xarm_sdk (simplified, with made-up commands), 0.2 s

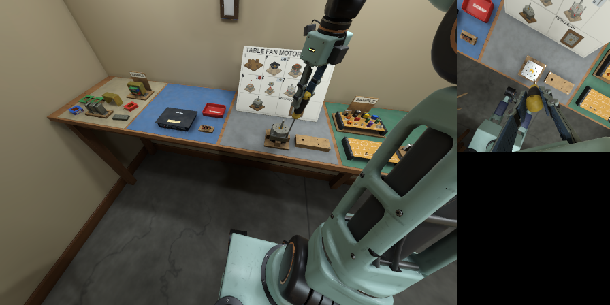R 496 18 232, 2 2 -100, 68 -73 0, 31. Base. Camera -6 152 522, 61 14 -78, 22 -98 0
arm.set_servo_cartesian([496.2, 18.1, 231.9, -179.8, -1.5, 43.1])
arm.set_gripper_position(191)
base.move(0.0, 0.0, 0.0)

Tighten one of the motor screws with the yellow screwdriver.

arm.set_servo_cartesian([496.1, 18.3, 236.4, -180.1, -1.3, 55.0])
arm.set_gripper_position(0)
base.move(-0.1, 0.0, 0.0)
